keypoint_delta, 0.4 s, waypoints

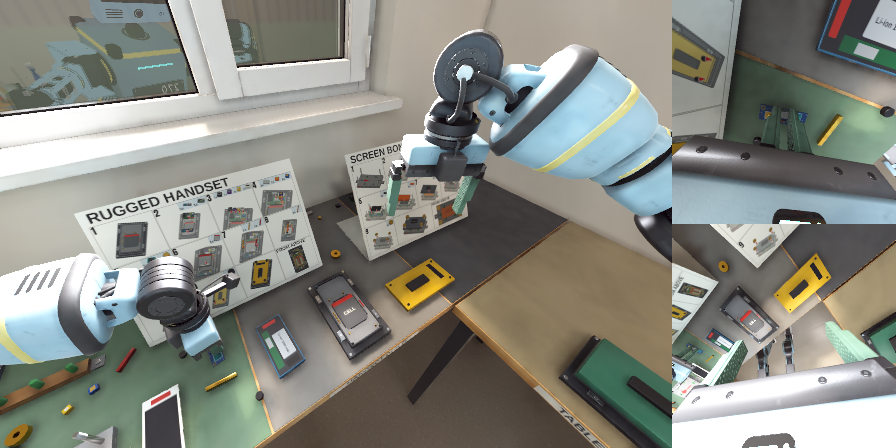R 158 255 338, 0 100 0, 100 0 5, 110. L -254 519 210, 1 100 0, 62 0 -78, 11. Base. Head -3 41. Camera 536, 0 66 75, 100 0 0

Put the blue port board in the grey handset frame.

R500500500 L510451503494500508509500493 B500500500
